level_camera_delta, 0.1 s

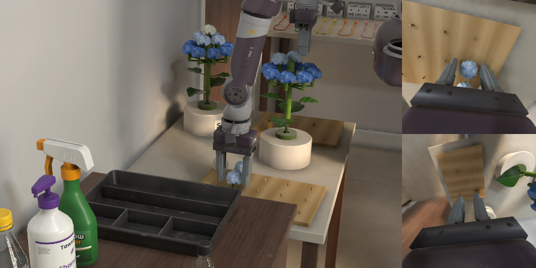R 307 466 1844, 1 100 0, -30 0 -95, 25. L 93 682 1437, 0 100 0, -93 0 36, 54. Base. Camera 1446, 1 37 93, 100 -2 0

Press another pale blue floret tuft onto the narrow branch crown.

R500500500 L501502500500500501500 B500500500
